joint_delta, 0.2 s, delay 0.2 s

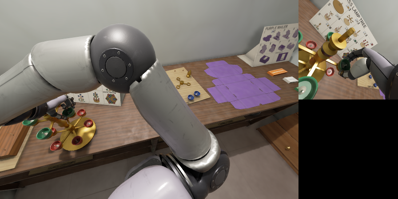R joints 143 -13 61 84 -65 -81 113, 443 139 211, 0 0 -100, 82 -57 0, 33, tips 12 16 104, 20 61 105, 5 62 105, -9 37 47. Torso joints 692. Base. Head -31 54. Camera 114 -38 556, 51 -30 -81, -51 -86 0

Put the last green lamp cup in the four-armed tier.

R498497498502499504504485t502512498i499496499m500494499r500500500 B500500500
